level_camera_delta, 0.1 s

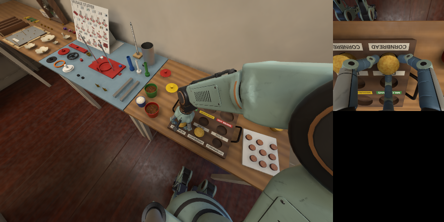R 85 571 240, 0 100 -1, -49 1 87, 47, tips 0 -32 146, 27 16 146, -28 16 146. Base. Camera 613, 0 88 48, 100 0 0

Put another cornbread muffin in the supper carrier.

R499501500500500500498t500501500i500501500m500500501 B500500500
